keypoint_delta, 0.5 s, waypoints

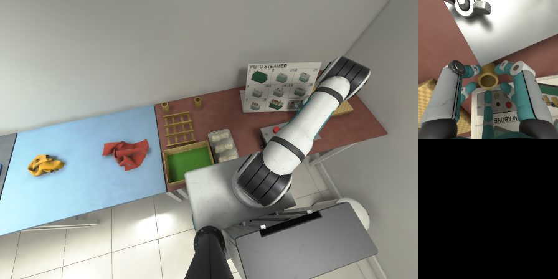R 580 866 593, 0 100 0, -43 0 90, 51, tips 0 -33 147, 32 -10 147, 20 27 147, -20 27 147, -32 -10 147. Base. Camera 937, 0 90 43, 100 0 0

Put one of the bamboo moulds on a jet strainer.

R500513500488500524512499475t500510500i491503500m494492500r506493500l510504500 B500500500
